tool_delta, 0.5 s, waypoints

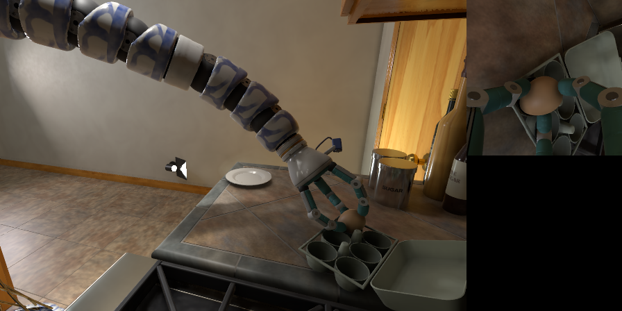R 215 258 431, 60 67 -45, -25 -38 -89, 36, tips 0 -25 146, 22 13 146, -24 14 146. Camera 318, 0 31 95, 100 1 0

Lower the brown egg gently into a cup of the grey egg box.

R497497501500500500485t499511495i490494496m514491493
